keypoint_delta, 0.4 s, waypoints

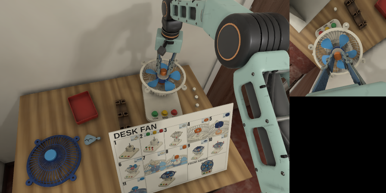R 111 627 597, 0 100 -1, -99 0 14, 28. Base. Camera 807, 4 81 58, 100 -4 0

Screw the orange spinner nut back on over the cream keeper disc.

R500502499464500492535500512 B500500500
